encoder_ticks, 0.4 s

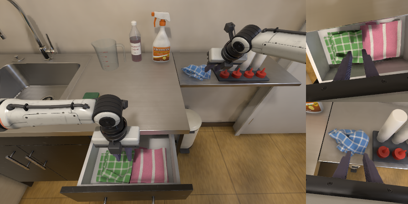R joints 97 37 -107 69 74 -49 -136, 731 -279 997, 61 -1 -79, -2 -100 0, 35. L joints 75 34 -94 115 73 -85 -97, 365 105 862, 0 1 -100, 0 -100 -1, 28. Torso joints 401. Base. Head 0 46. Camera 150 0 1371, 70 0 -72, 0 -100 0
3151,2464,828,2836,2895,1485,497,35,2900,2433,982,3362,2883,1082,945,28,401,0,0,2048,2049,2570

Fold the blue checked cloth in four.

3140,2403,818,2775,2844,1456,614,35,2900,2433,982,3362,2883,1082,945,28,401,0,0,2048,2049,2569
